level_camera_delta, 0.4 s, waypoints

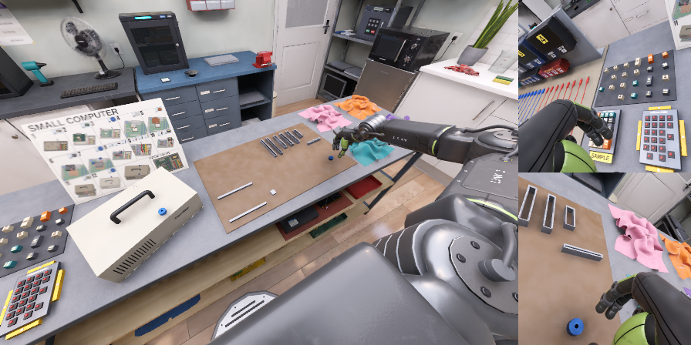R 357 516 593, 0 100 0, -1 0 100, 36, tips 15 22 124, 24 72 125, 7 73 125, -10 40 66, -21 39 60. L -565 353 -11, 0 100 0, 89 0 -46, 39, tips 15 -20 124, 23 -74 126, 6 -74 125, -10 -40 66, -21 -39 60. Base. Head -28 48. Camera 572, 0 74 67, 100 0 0

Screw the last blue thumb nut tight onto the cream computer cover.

R479532500500499500500t500500500i500500500m500500500r500501499l500500500 L500500500500500500501t500500500m500500500r500499499l500500499 B500500500
